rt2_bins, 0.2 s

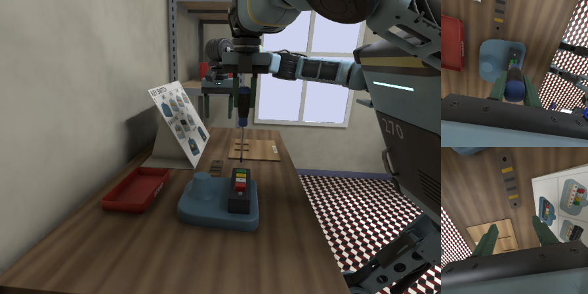R 574 -256 183, -1 0 -100, 100 0 -1, 66. L 490 -43 260, -1 0 -100, -100 2 1, 29. Base. Camera 487 644 364, 8 -95 -31, -100 -9 2

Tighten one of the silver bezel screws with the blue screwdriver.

0 128 128 128 128 128 128 101 128 126 120 128 128 128 255 128 128 128
